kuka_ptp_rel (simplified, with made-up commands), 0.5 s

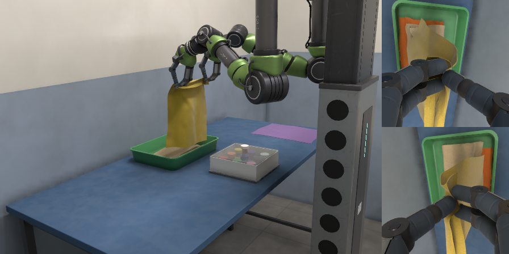R joints -25 -10 130 -26 -59 -155, 502 -99 348, 43 0 -90, -90 0 -43, 0, tips 0 3 142, 12 15 145, -12 15 145. L joints -26 -10 129 -27 -60 -154, 502 95 348, 42 0 -91, 91 0 42, 0, tips 0 5 141, 12 -7 145, -12 -8 144. Torso joints 795. Base. Camera -414 1234 555, 58 -77 -26, -80 -59 -3

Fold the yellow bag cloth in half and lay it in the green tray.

R: PTP_REL {A1 0.33, A2 -2.07, A3 -4.08, A4 -1.40, A5 5.63, A6 3.46}
L: PTP_REL {A1 -0.07, A2 -1.91, A3 -4.28, A4 -2.04, A5 5.40, A6 3.62}
